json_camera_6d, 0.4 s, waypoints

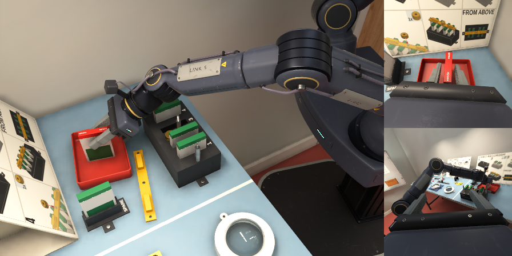R 255 -364 895, -35 79 -51, -91 -16 38, 110. L -236 24 906, -78 55 31, -23 -71 67, 33. Camera 1603, -3 -68 -73
{"right": {"position": [0.255, -0.364, 0.895], "rotation": [-0.213, -0.593, -0.777, -0.912, -0.164, 0.375], "gripper": 0.110}, "left": {"position": [-0.236, 0.024, 0.906], "rotation": [-0.585, -0.447, -0.677, -0.233, -0.707, 0.668], "gripper": 0.033}}

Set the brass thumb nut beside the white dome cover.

{"right": {"position": [0.256, -0.364, 0.895], "rotation": [-0.211, -0.593, -0.777, -0.913, -0.165, 0.374], "gripper": 0.110}, "left": {"position": [-0.233, -0.010, 0.869], "rotation": [-0.586, -0.319, -0.745, -0.312, -0.759, 0.571], "gripper": 0.033}}
